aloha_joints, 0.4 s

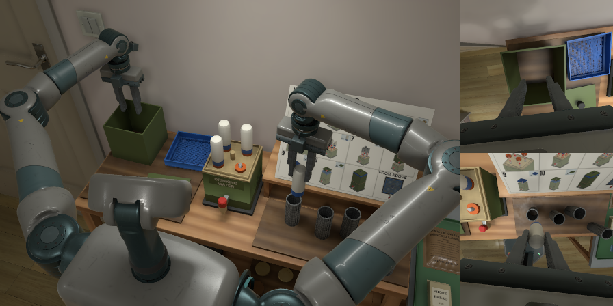R joints 112 37 -97 113 -71 90 -97, 532 -159 267, 0 0 -100, -15 -99 0, 35. L joints 99 51 -94 70 -86 94 -157, 696 467 198, 0 0 -100, 6 -100 0, 46. Torso joints 747. Base. Camera -257 -295 1175, 64 27 -72, 35 -94 -4
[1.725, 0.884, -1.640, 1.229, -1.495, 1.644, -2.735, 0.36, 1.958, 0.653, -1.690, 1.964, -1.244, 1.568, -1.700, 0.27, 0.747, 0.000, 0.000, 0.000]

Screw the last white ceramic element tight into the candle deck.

[1.725, 0.885, -1.640, 1.230, -1.494, 1.643, -2.735, 0.36, 1.920, 0.387, -1.584, 1.737, -1.239, 1.632, -2.355, 0.00, 0.747, 0.000, 0.000, 0.000]
